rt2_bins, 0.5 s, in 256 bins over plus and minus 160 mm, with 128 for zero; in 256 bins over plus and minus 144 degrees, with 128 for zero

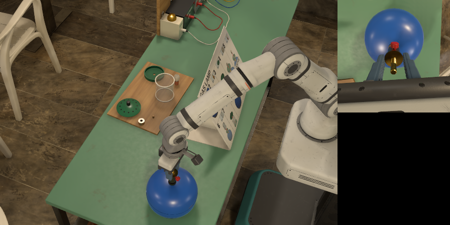R 485 442 192, 0 -1 -100, 14 99 -1, 35. Base. Camera 227 1174 1414, 23 -60 -76, -93 -37 1

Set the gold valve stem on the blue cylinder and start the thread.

0 129 127 128 128 128 71 197 128 128 128
